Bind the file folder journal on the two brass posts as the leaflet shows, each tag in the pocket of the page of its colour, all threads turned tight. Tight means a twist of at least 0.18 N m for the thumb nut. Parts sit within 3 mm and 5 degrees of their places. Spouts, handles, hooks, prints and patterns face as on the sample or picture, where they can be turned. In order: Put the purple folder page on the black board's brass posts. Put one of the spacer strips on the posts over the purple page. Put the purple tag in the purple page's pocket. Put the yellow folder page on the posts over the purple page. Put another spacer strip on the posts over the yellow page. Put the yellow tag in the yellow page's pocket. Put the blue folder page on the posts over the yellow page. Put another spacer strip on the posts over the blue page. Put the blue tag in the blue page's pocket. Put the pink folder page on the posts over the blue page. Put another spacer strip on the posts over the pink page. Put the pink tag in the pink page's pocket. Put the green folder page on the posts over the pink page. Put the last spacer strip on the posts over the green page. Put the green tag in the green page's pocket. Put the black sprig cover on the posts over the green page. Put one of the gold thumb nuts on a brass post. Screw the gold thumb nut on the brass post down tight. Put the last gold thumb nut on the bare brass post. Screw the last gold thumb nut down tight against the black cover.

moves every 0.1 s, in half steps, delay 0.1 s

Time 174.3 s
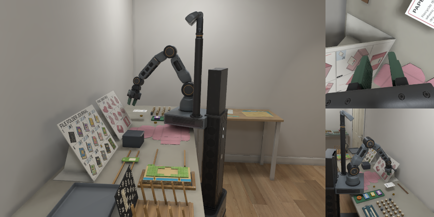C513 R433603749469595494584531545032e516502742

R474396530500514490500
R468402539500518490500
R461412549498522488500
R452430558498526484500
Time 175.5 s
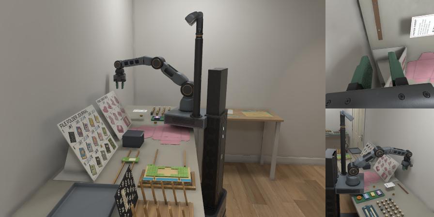C513 R407586782500600500600500495032e487530757

R495612505
R498612500
R500610500
R502610500
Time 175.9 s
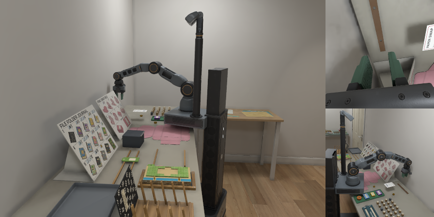C513 R406610783500600500600500493032e483537759

R500604500
R500582500
R500558500
R500528500
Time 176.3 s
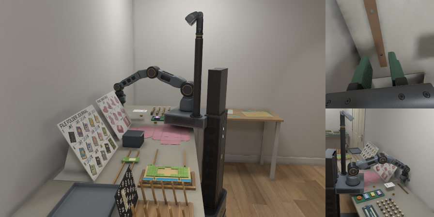C513 R406630783500600500600500493032e480546760

hold
hold
R500514498
R500530498
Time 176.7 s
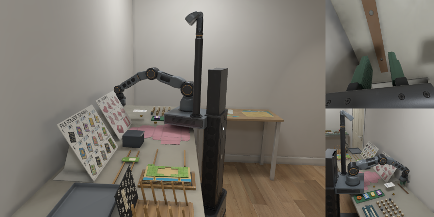C513 R406632783500600500600500493032e479547760

R498546498
R498552498
R500548498
R500534500
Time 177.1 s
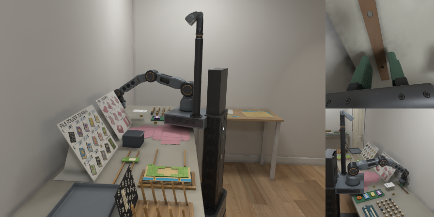C513 R406642783500600500600500493032e477554760

R500516500
hold
hold
R500500500500500500481
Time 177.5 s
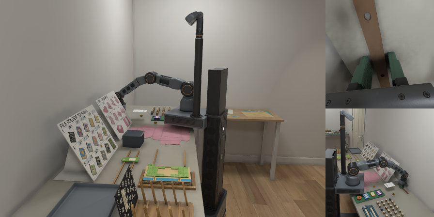C513 R406645783500600500600500493032e477555760

hold
hold
hold
hold
hold
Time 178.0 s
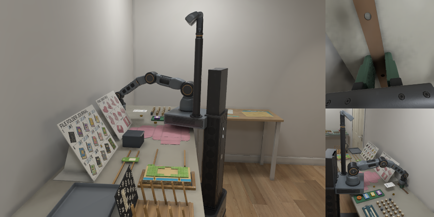C513 R406645783500600500600500493021e477555760

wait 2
R502480502500500500490
R504456501500498500500
R519428505500494500500
R538412508500490498500
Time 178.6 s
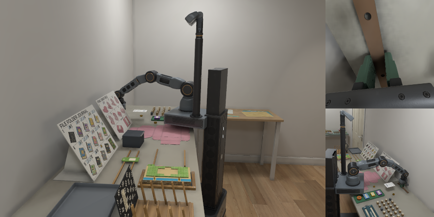C513 R407639783500600500600500494021e479547760

R549402513500486500500
R557402513500484500500
R567414516500480498500
R582428520500476498500
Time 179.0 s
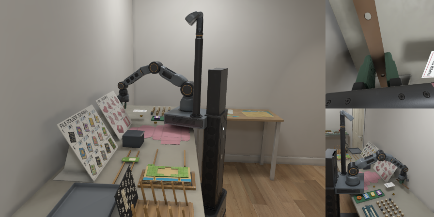C513 R417619786499600500600501505021e490527760

R597458523500474498500
R605484524500470498500
R607504526500468498500
R603512524500470498500
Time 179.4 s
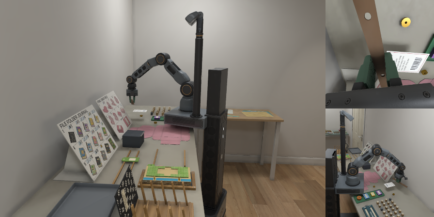C513 R438612791500600500597500525021e503514760

R584512519500476500500
R557510513500484500500
R528506508
R509502503
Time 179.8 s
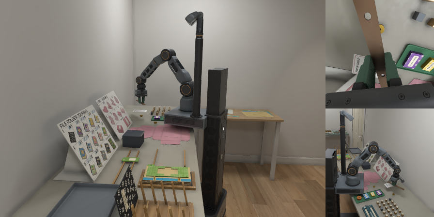C513 R453614795500600500592500540021e510510761

hold
R500500500500498500500
hold
R500500500500500500500
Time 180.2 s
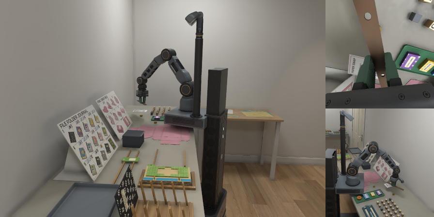C513 R454614795500600500591500541021e510510761

hold
B496500495
B488500486
B478500475
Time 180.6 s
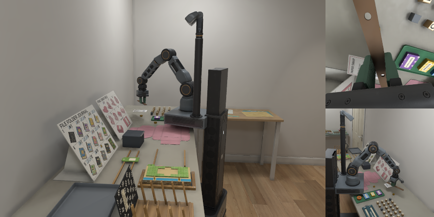C513 R456614796500600500592500539021e512510761

B469501466
B461501457
R502500502 B455502448
B448503441
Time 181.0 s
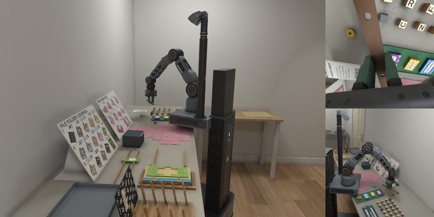C513 R480614801500600500596500527021e530510760

B442504433
R502498499 B437504430
B433504426
B431505422
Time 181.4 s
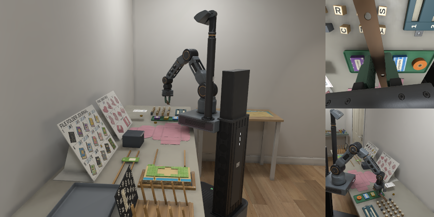C513 R519614803500600500600500506021e560510752

B430505419
R500500500 B430505419
B431505422
B432505422
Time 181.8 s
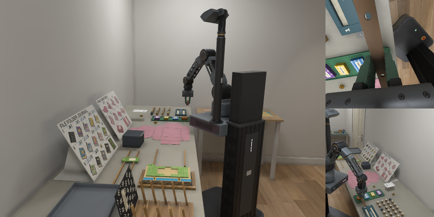C513 R564614796500600500598500482021e591510736

B436505427
B440504432
B445504439
B451503446
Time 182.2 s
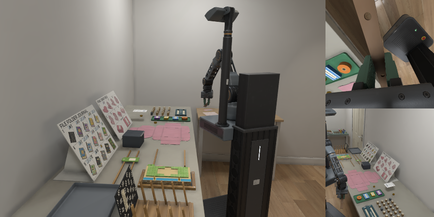C513 R600614781500600500592500462021e614510717

B459503454
B467502464
R496502502 B475502473
R497500501 B484501484
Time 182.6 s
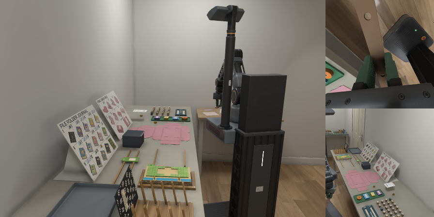C513 R619614768500600500587500451021e625510704

B492501493
R497500501 B495501502
B491501510
B482501521
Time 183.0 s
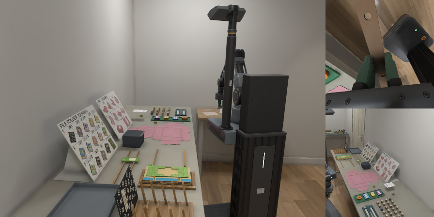C513 R619614765500600500587500451021e626510700

B473500534
R499498497 B465499548
B457498558
R498500499 B450497565
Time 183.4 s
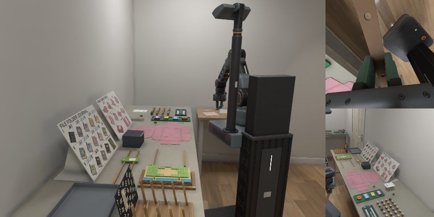C513 R609614749500600500592500460021e623510685

B445496572
B440495578
B435494581
R500498497 B431494584
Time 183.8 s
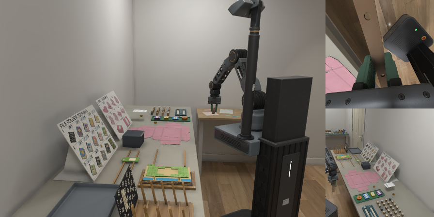C513 R593614717500600500598500480021e620510658

B430493585
B429493584
B428493583
R503500501 B429493580
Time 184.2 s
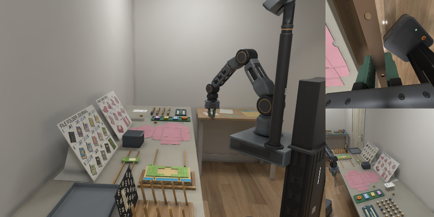C513 R584614675500600500600500506021e625510624

B433494577
B436494571
B440495566
B445495561
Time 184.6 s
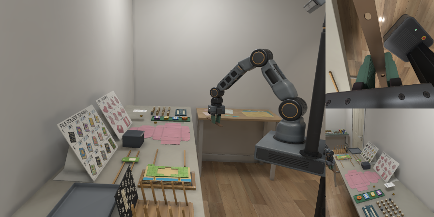C513 R585614637500600500596500528021e637510597

R501500502 B451496553
B458497545
B465497536
R500500502 B473498528
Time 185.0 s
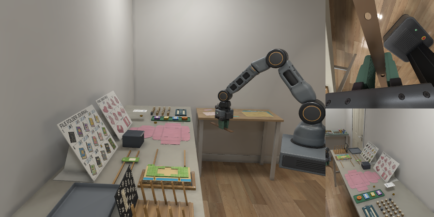C513 R592614612500600500591500542021e648510580

B482498517
R500502504 B491498507
B500498504
R498500502 B509499511
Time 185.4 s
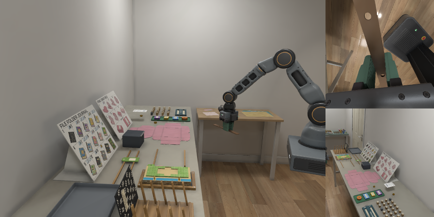C513 R594614607500600500589500545021e652510576

B518499525
R496500500 B528500542
R496502498 B536501556
B544502567
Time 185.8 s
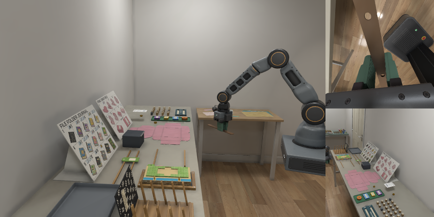C513 R580614602500600500586500552021e640510576

R498500498 B551503574
B557504580
R498500498 B562505585
B565506588
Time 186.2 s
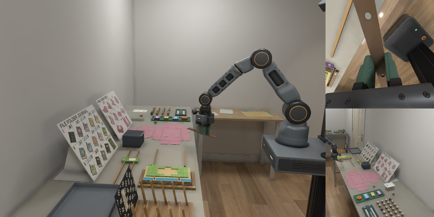C513 R549614583500600500573500568021e613510569

B567507589
B567507587
B565507582
B562507577
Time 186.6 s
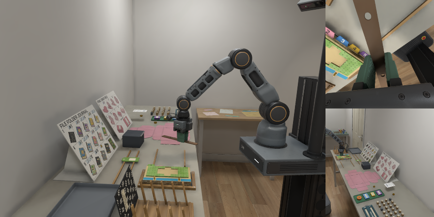C513 R518614550500600500554500584021e584510553

B558506570
B552506561
R502500501 B546505552
B538504541
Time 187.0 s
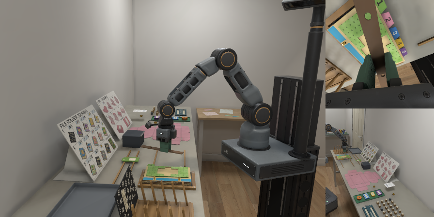C513 R500614520500600500536500593021e564510536

B530503529
R500500503 B520503519
R502498504 B510502508
hold
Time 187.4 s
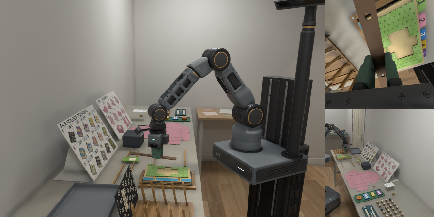C513 R494614508500600500530500595021e556510528

hold
hold
hold
hold
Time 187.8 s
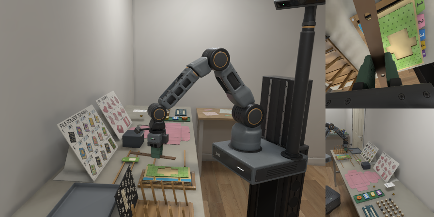C513 R494614509500600500530500595021e556510529

hold
hold
hold
hold
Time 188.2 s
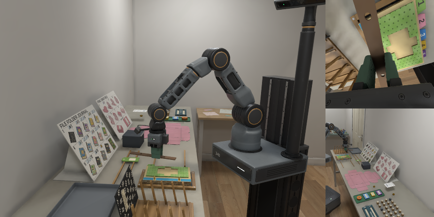C513 R494614509500600500530500595021e556510529

R514514502500494500500 B500500500
R533532501500486500500
R553554502500476500500
R564566501500472500500
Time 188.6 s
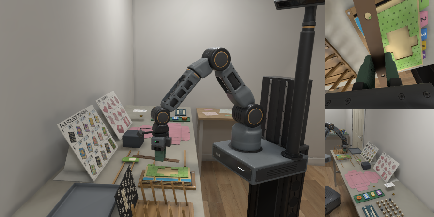C513 R500621509500600500520500598021e557510528

R557560503500476500500
R541542503500482500500
R522520502500490500500
R508506499
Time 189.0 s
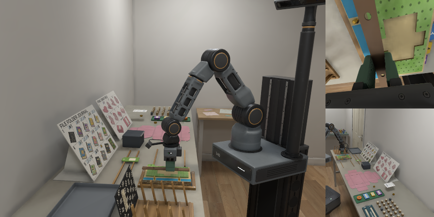C513 R510630509499600500507500600021e556511526

hold
R500500500
R498500499
R499502492
R501504480
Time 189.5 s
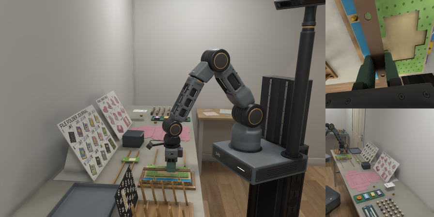C513 R510630509499600500507500600021e555511526

R502506470
R501506467
R499510479
R501516493
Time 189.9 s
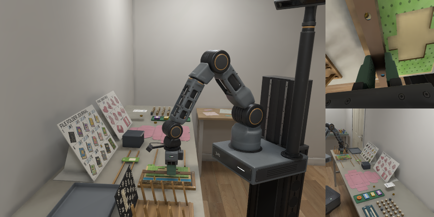C513 R510632503499600500507500600021e555512522

R500520500
R500518500
R498510499
R500504500
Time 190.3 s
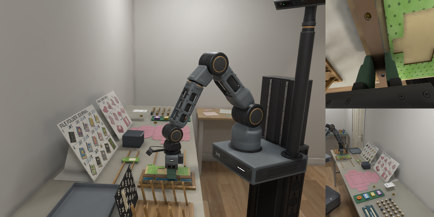C513 R510635503499600500507500600021e553514521

hold
hold
R500504500507500498500
R500508500514500499500
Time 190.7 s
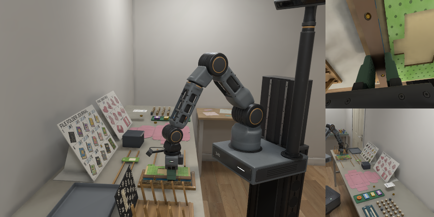C513 R510636503500600502507498600021e552515521

R500510500517500498500
R500508500517500498500
hold
R500500500504500501500
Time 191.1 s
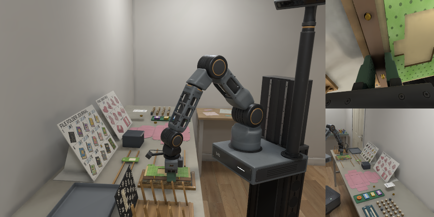C513 R510638503501599513507487599021e551517518

hold
R500500500
R500500500500500500510
R500500500500500500509
hold
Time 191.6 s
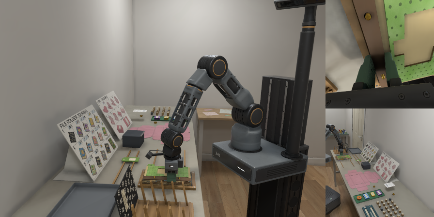C513 R510638503500599513507487599021e551517518

hold
hold
hold
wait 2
R497484503
